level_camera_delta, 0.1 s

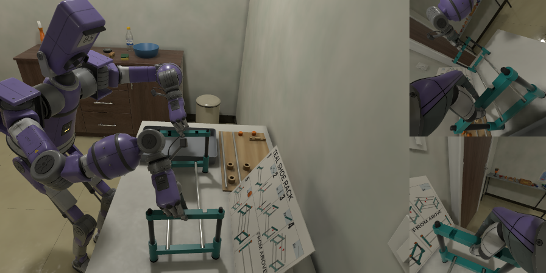R -31 618 531, 38 92 3, 7 0 -100, 8, tips 16 30 124, 16 60 126, 7 45 63, -10 43 56. L -63 618 950, 35 94 4, -7 -2 100, 8, tips 16 -31 124, 16 -61 125, 7 -45 62, -10 -43 56. Base. Camera 830, 2 56 83, 100 -4 0

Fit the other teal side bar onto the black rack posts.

R500501500500500500501t500499500i499502500m500500500r500500500 L500501500500500500501t500501500i500498500m500500500r500501501
